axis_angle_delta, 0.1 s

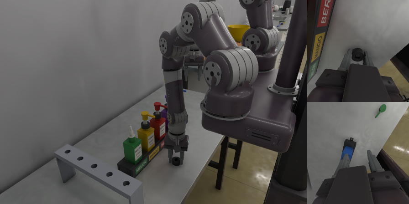R 368 -286 252, 0 1 -100, -87 -50 0, 56. L 264 75 17, 0 0 -100, -94 -34 0, 37. Base. Camera -80 731 688, 50 -73 -46, -83 -56 -3

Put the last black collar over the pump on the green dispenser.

right position: -2.0 -5.2 -3.0; rotation: -0.02 0.00 -1.00 18.5
left position: 0.0 0.0 0.0; gripper: 2.7
base: 0.0 0.0 0.0
